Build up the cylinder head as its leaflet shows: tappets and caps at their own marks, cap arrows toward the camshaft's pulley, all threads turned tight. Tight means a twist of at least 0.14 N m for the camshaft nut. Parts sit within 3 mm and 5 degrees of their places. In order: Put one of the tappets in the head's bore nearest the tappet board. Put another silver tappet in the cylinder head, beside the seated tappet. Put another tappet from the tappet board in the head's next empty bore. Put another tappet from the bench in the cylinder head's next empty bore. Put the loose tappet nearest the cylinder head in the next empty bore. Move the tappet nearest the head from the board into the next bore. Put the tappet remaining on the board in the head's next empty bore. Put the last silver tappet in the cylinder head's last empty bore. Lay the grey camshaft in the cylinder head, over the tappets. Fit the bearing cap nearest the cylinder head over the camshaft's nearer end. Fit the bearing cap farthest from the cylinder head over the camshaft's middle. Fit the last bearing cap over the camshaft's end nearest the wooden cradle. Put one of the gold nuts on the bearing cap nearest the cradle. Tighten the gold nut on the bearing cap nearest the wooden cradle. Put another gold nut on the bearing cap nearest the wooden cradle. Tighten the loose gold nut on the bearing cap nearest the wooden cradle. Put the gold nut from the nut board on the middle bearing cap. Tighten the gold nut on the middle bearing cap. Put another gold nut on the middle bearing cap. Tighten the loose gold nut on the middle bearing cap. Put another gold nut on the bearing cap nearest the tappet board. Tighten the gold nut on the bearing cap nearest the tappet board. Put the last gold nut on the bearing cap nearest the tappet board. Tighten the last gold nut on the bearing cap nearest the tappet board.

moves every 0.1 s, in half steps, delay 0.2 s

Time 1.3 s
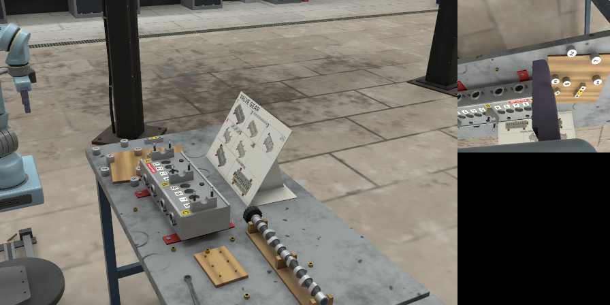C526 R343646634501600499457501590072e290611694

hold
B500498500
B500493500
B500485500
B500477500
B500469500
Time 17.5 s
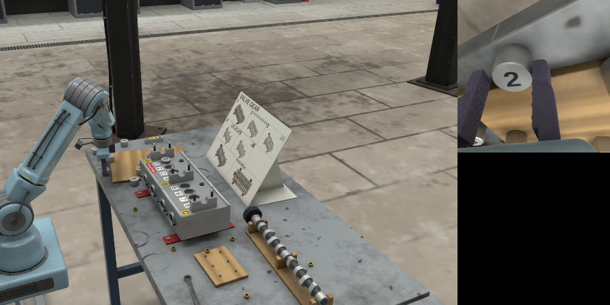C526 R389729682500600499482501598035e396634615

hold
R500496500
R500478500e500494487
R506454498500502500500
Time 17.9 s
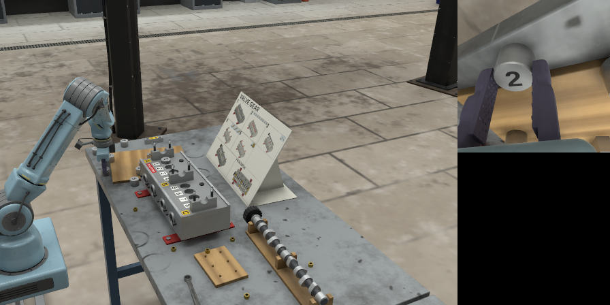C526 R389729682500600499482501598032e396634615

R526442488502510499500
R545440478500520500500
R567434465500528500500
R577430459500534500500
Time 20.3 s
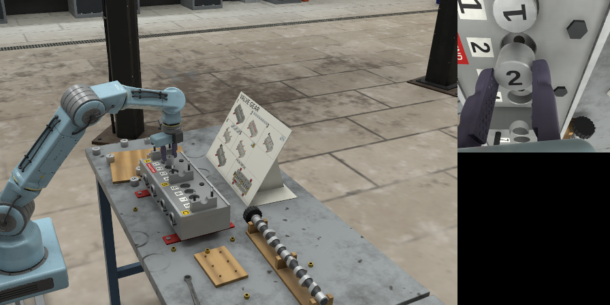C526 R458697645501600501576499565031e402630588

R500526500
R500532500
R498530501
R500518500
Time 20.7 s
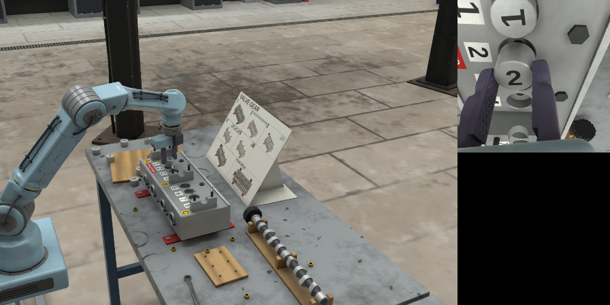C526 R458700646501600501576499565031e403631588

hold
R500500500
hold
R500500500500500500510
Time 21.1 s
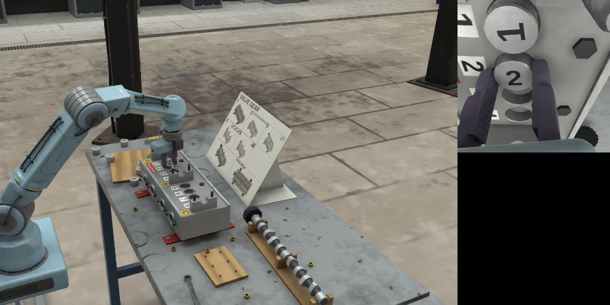C526 R458704646501600501576499565031e404632588

R500500500500500500508
hold
hold
R500498500
R501478502
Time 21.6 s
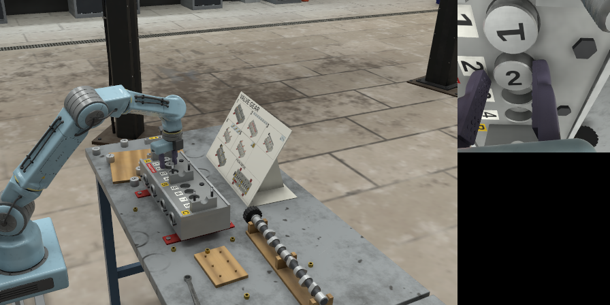C526 R458704646501600501576499565040e404632588

R502456506500502500500
R491446518496506499500
R476446530489512499500e481490527
R461440543486518496500e477490541
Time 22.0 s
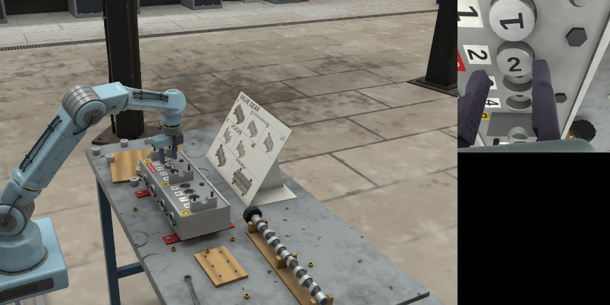C526 R458698646501600500577499564040e403631588

R457440549484522495500
R460464546486520496500
R466496540488518495500
R464532540486518494500
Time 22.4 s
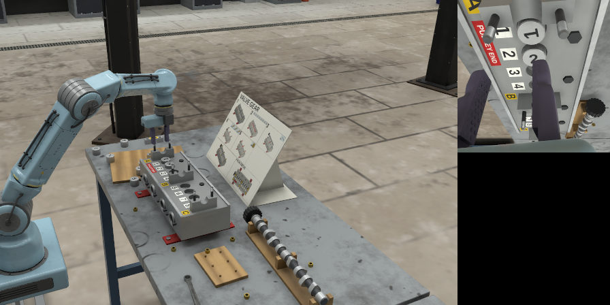C526 R449686656503599490585503553040e398629597

R457560549484520495500
R454580554483522493500
R451584553484524490500e510532558
R451586553484524490500
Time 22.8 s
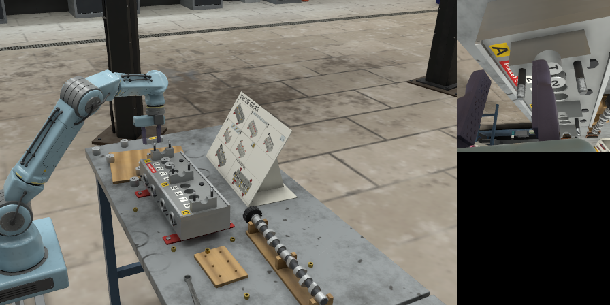C526 R441694666504598479592504539040e396631607

R453584550485522492500
R459570544487518491500
R472550532491512492500
R484528517
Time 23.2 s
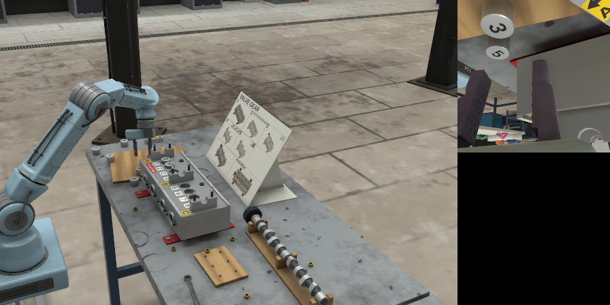C526 R431713677506594467598502522040e398639621

R495508506500502500500
hold
R500500500500500500500
R501502496500502500503
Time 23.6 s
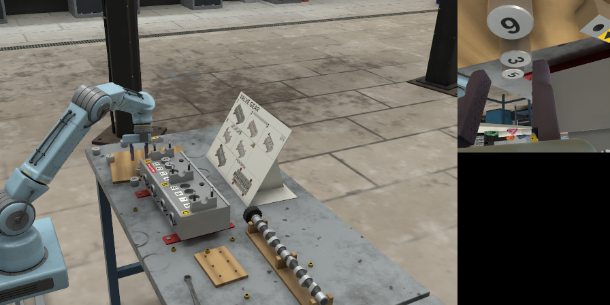C526 R428718680507593464598500518040e397643627

R500506481500518500500
R502514466500532500500
R501518464500534500500
R500518473498528501500
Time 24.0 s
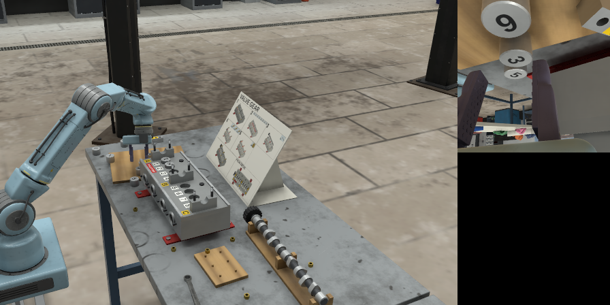C526 R428719678504593463600499508043e398643627

R498522486498516501500
R499526496e516510497
R499518498e514508498
Re504502499
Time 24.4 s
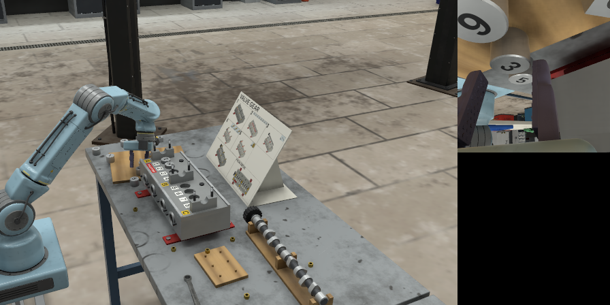C526 R428723673497593462600500492043e400642624

hold
hold
R500500500500500500460
R500500500500500500460
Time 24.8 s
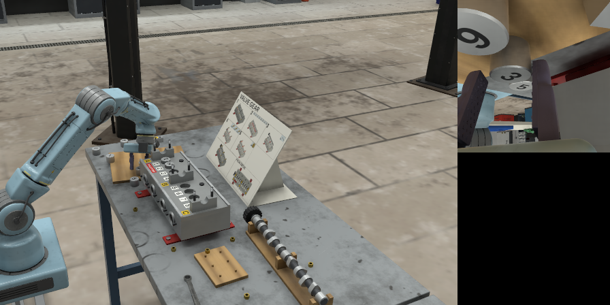C526 R428725673497593462600500492043e401643624

R500500500500500500460
hold
hold
hold
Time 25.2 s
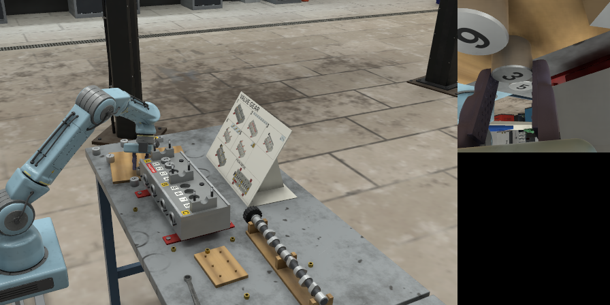C526 R428725673497593462600500492032e401643624

R500496500
R504474499
R506448494
R514422483
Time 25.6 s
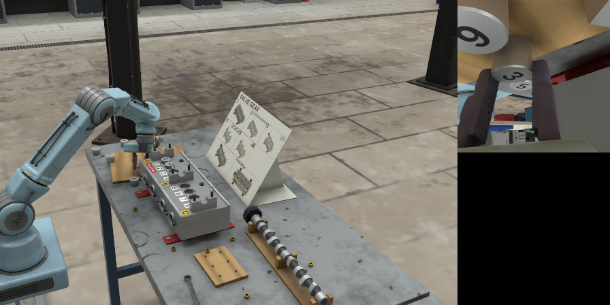C526 R428724673497593462600500492032e401643624

R523406474
R530396468
R533392465e484472469
R534392462e487478471
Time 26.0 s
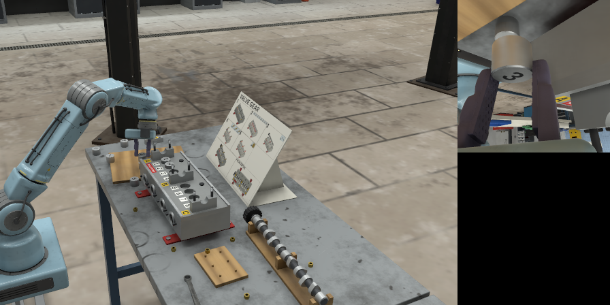C526 R432706668497593463600500492032e397637620

R539396457
R547422448500500500500
R558454436
R568496422
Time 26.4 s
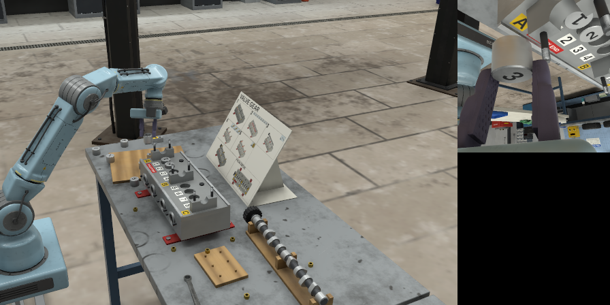C526 R439683659497593463600500492032e393632613

R569530420
R569552420
R563560426502500499500e536512460
R544558447e532512467
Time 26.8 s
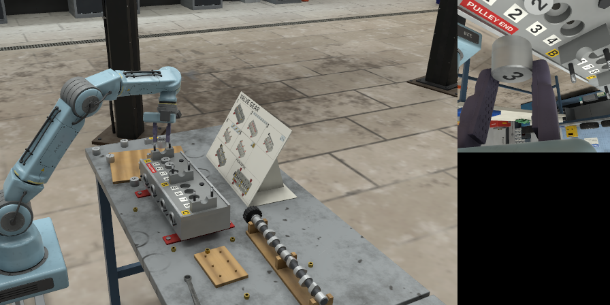C526 R454685643497593463600500492032e396631607

R528554468
R511530488
hold
R500500500
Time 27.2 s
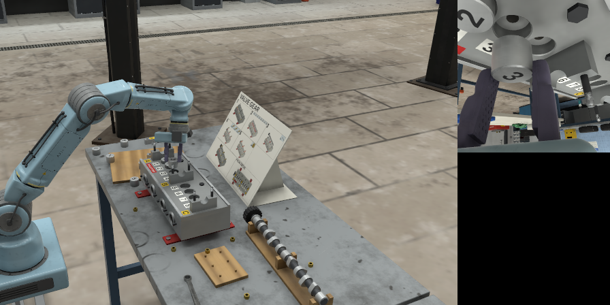C526 R463697633497593463600500492032e403634600

hold
R500500500
hold
R498498501
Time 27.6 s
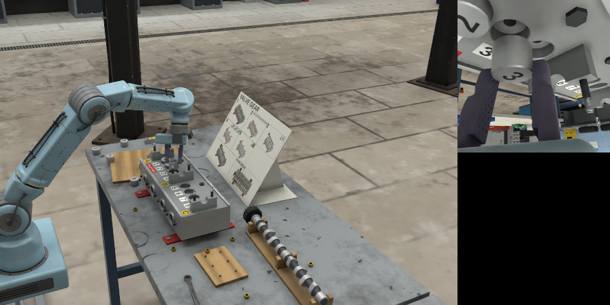C526 R463697632498593463600500492032e403634600

hold
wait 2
R498514501
R498528501
R500534500
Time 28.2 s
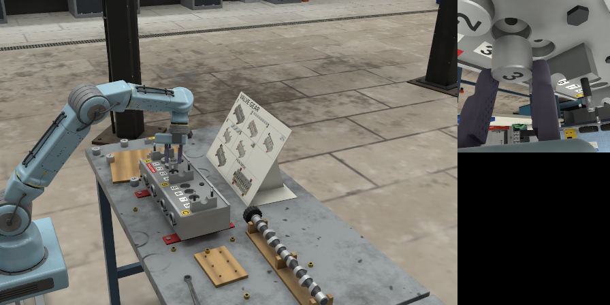C526 R463697632498593463600500492032e403634600

R500530500
R500518500
R498506501
hold
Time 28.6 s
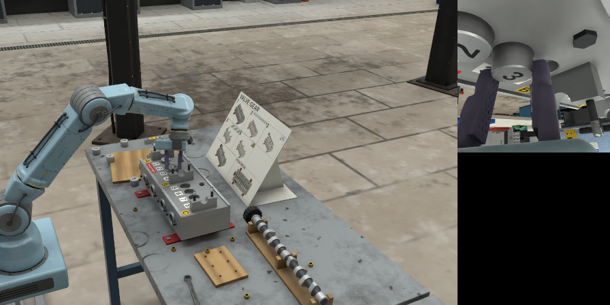C526 R463703632498593463600499492032e405635600

hold
R500500500500500500510
R500500500500500500507
hold
hold
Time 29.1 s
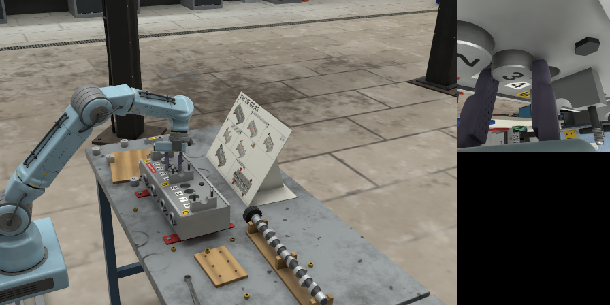C526 R463704633498593463600499492033e405635600

R500488500
R502464499
R495452510
R477454528503496501500
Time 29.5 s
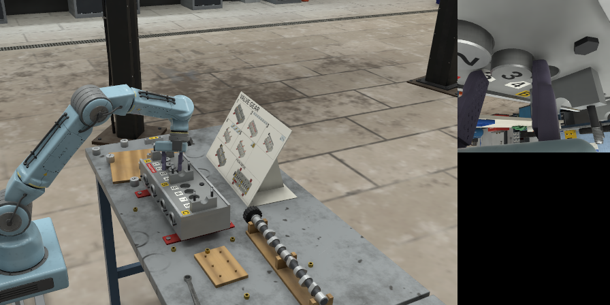C526 R463703633498593463600499492042e405635600

R458458548505492503500
R440454565507490502500e470482511
R429454574509490503500
R428456577509490503500
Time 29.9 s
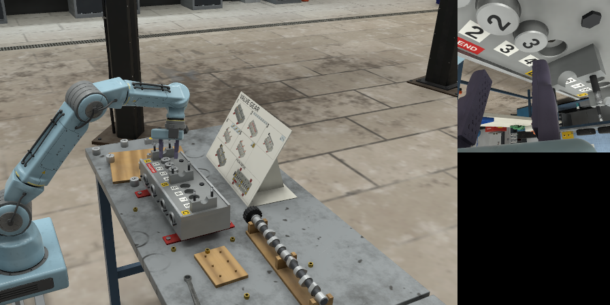C526 R458693638498594465600500495039e400632602

R433470573508490504500
R436490570508488504500
R436510570509488501500
R431528574509490503500e491502519
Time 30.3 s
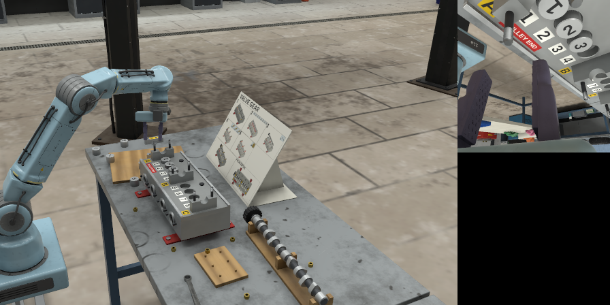C526 R443684654498596471600503503039e393629606

R426538579509488503500e497508524
R426542579509488503500
R421544583511488501500
R423544583511488501500
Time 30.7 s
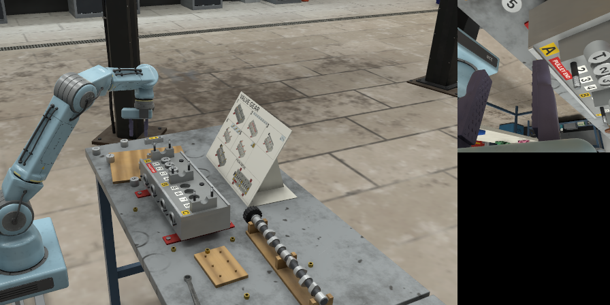C526 R428689670499597477599504512039e391629611

R424542580509486503500
R425544582509486503500e500524546
R425544582511488501500e498528549
R424542580511488501500e493530552
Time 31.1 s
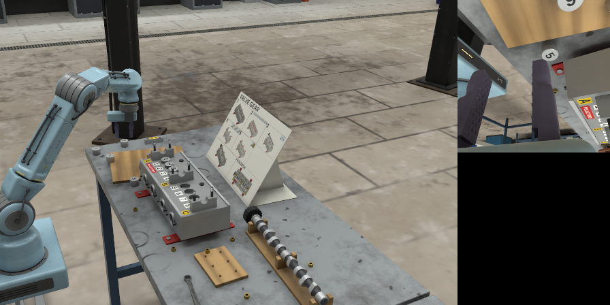C526 R411698688499599484597505522039e389632620

R424542580511486501500e488532556
R427542581511486501500e485534559
R425544582510486499500e482538562
R426542579510488499500
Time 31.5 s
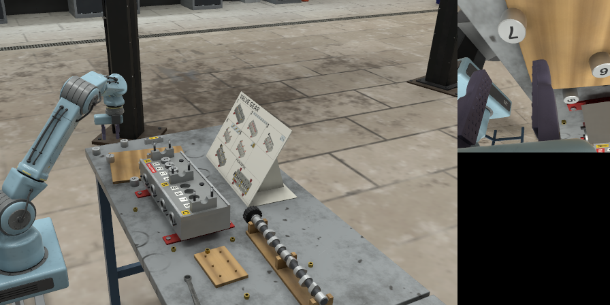C526 R395708706499600491595504531039e387639632

R434538571508490500500
R448530556506490500500
R468520537506494500500
R488508516
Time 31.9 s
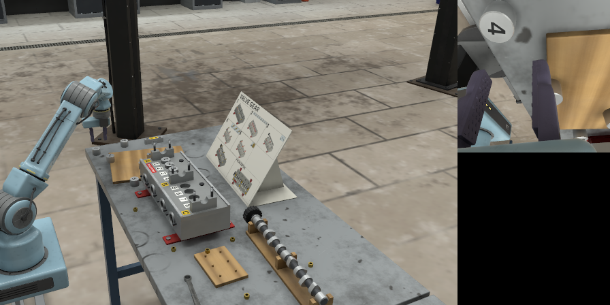C526 R379717723500600497592501540039e382647645

R499500503
hold
hold
hold
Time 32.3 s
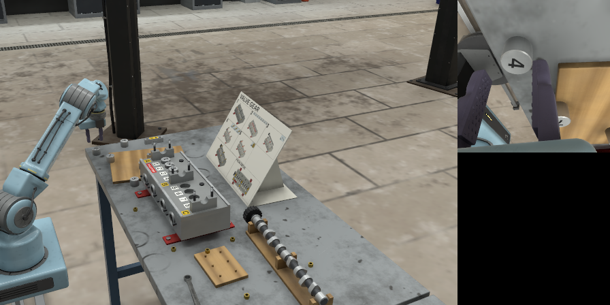C526 R375719728500600500591500542039e380650649

hold
R503500501
hold
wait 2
R503516484500524500504
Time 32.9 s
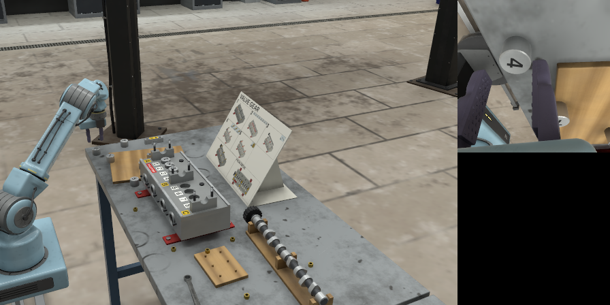C526 R375719728500600500591500542039e380650649

R506534471500546500500
R505540475500538500500e512498490
R501538489500518500500e513508500
R499526496
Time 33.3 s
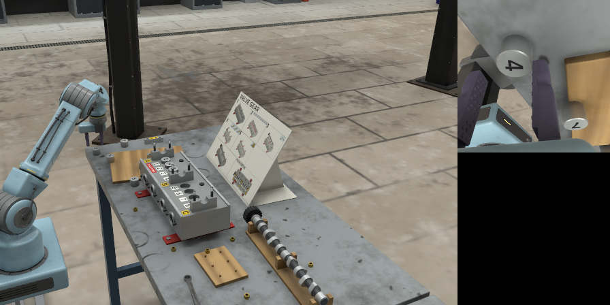C526 R376724724500600500597500523043e381649647

R497508499500502500500
hold
hold
R500500500500500500460
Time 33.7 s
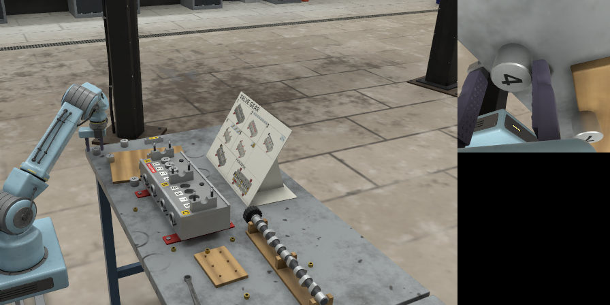C526 R376728723500600500598500517043e382650647

R500500500500500500460
R500500500500500500460
hold
hold
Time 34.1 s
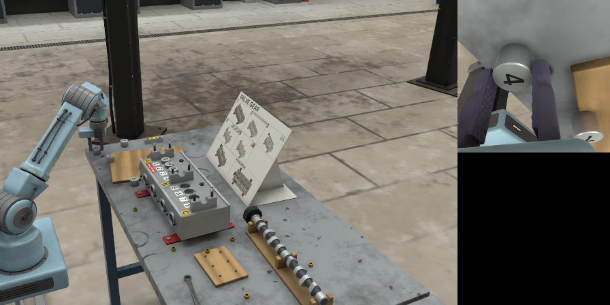C526 R376728723500600500598500517032e382650647

hold
R502496499
R505480494
R513462488500498500500
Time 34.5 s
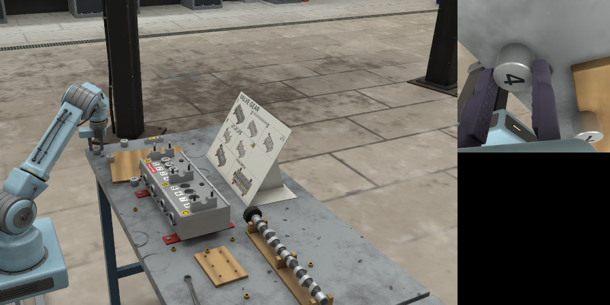C526 R376728723500600500598500517031e382650647

R532452467500496500500
R554452445500496500500
R569448426500496500500e529454426
R574446421500494500500
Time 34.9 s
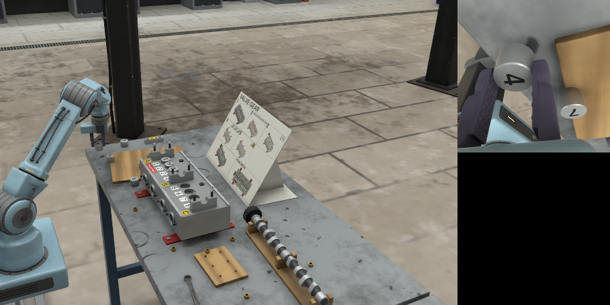C526 R380721718500600500598500519031e383645643

R574446422498494501500
R574444422498494501500
R574446422500494500500
R578444419500494500500e510468424
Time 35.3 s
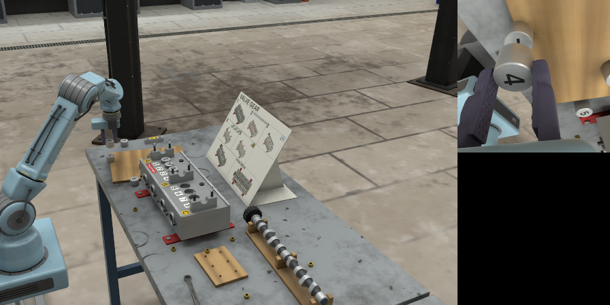C526 R396709701500600500597500524031e388635626

R576446420500494500500
R578446421500494500500
R574446422500494500500
R576446422498494501500
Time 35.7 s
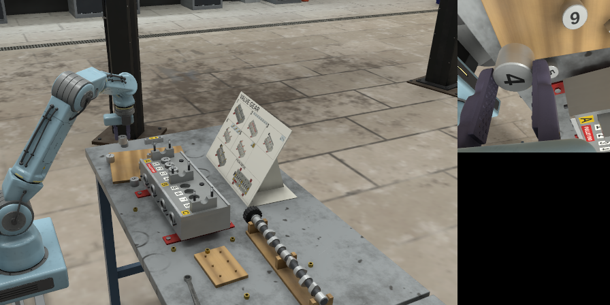C526 R413697684501600501596499528031e389628610

R578448419500494500500e504488451
R576450422500494500500e504492453
R578456419500494500500e507496460
R576468420500494500500e510500464
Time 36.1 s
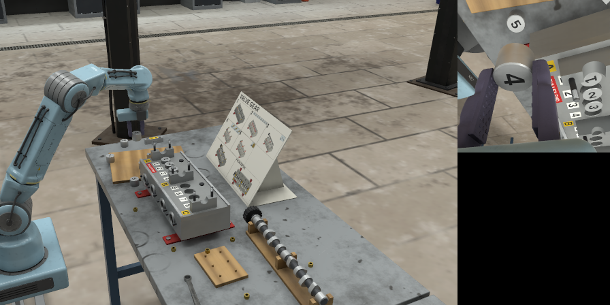C526 R429685667500600501594499533031e389624598

R578492419499494498500e518504465
R579512417499494498500
R581524416500494500500
R581528416500494500500
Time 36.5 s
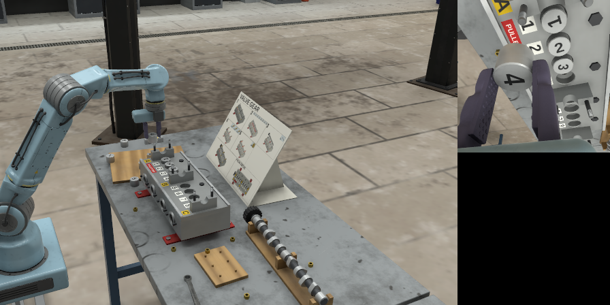C526 R446681649501600501593499538031e391623589

R574536422500494500500
R561546433500494500500e538522467
R539556457e532520475
R517558482e521516487
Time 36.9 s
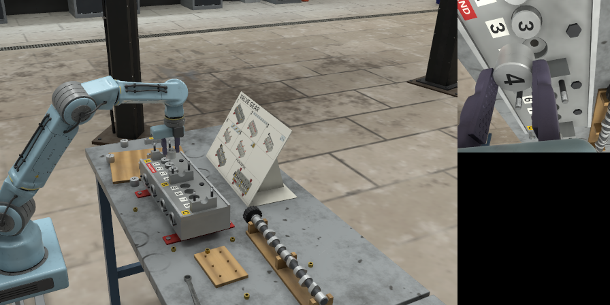C526 R463688631501600501591499542031e398627582

R503536497
hold
hold
hold
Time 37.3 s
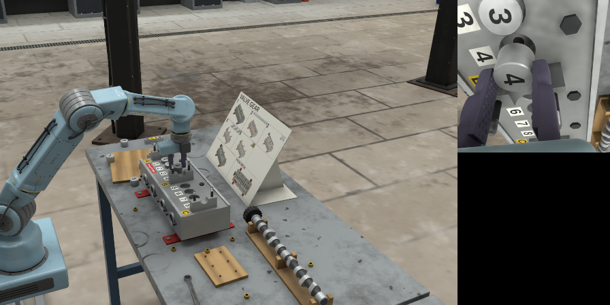C526 R467698627501600501590499543031e403630579

R500514500
R500528500
R500534500
R499530498
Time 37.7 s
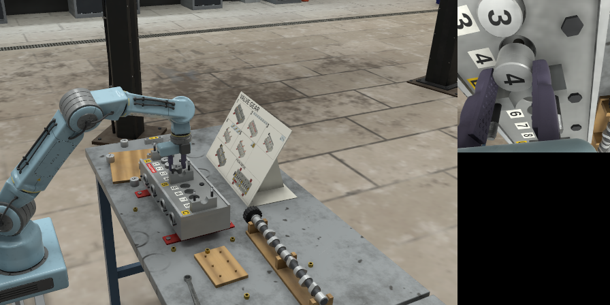C526 R467700627501600501590499543031e403631579

R500522500
hold
hold
hold
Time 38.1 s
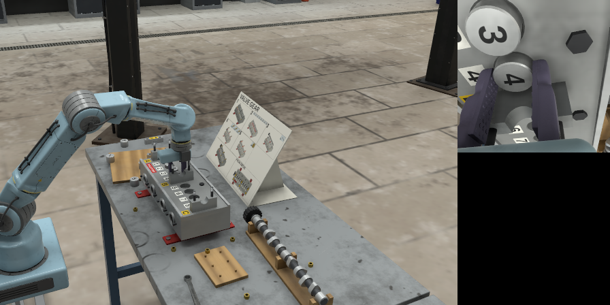C526 R467705627501600501590499543031e405632578

R500500500500500500510
R500500500500500500507
hold
hold
R501488502
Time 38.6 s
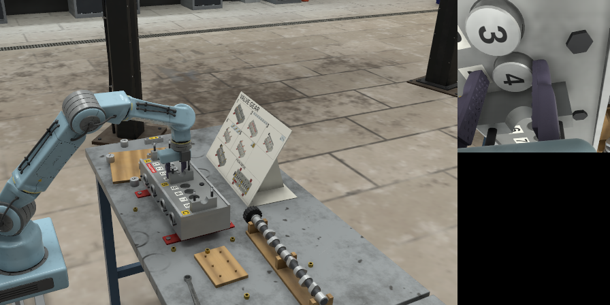C526 R467705627501600501590499543040e405632578

R503464501
R493452511497498497500
R473458527494494495500
R448462548489492493500e463474524
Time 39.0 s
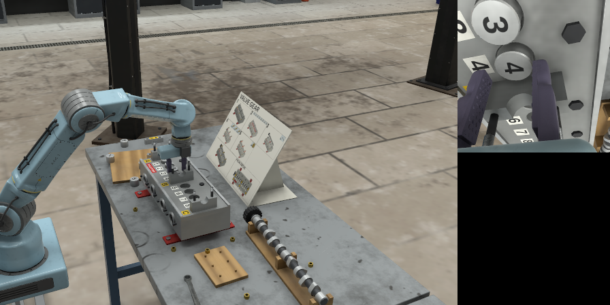C526 R467700627501600501590499543039e404631579

R429460560486490490500e453470531
R419458569484486488500
R416458572482486489500
R422464566484488490500
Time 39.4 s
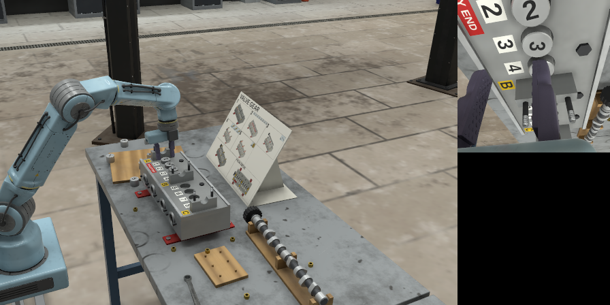C526 R455691638508599493587497549039e396626584

R427472560487488491500
R440496550487490493500
R448530543487492493500
R457566536490494495500e513514529
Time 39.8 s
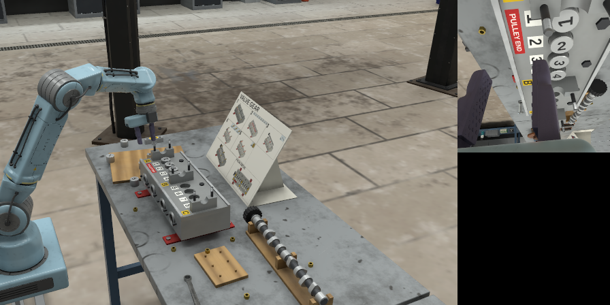C526 R438684652516597483582497558039e386621593

R460592533492494496500e527522532
R461606531492494496500e529526541
R459608531492494496500e530532549
R465598528492494496500e530534549
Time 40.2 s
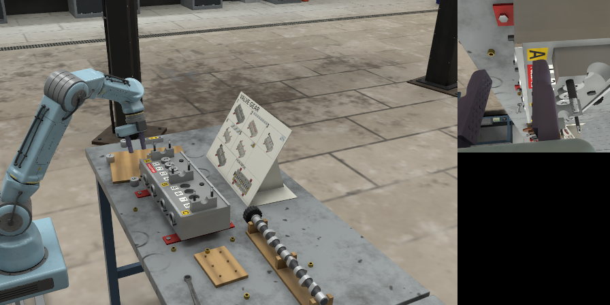C526 R428700660521595476579498562039e388624600

R472580523493496498500
R481548514497498499500
R493520504
R500504500
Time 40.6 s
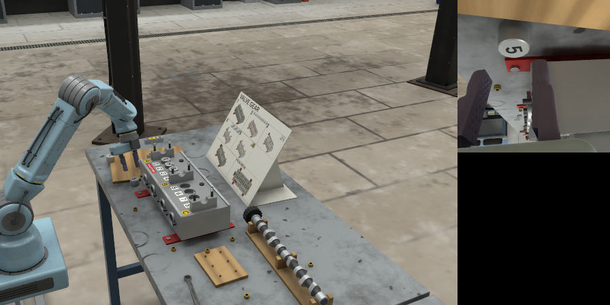C526 R422719666524593472577500564039e394631611

hold
hold
R514512483498500501504
R523524468
R519532473
